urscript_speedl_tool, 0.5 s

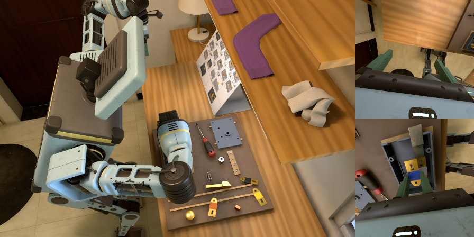R -92 1072 690, 1 100 0, -98 1 -18, 27. L -208 828 1111, 0 100 0, 13 0 -99, 110. Base. Camera 1152, -6 78 63, 100 7 0

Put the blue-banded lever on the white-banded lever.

speedl(in_tool([-0.007, 0.037, 0.000, 0.00, 0.00, 0.01]), a=5) # right
rq_move(204) # right
speedl(in_tool([0.000, 0.000, 0.000, 0.00, 0.00, 0.00]), a=5) # left
rq_move(0) # left
set_base([0.000, 0.000, 0.000])
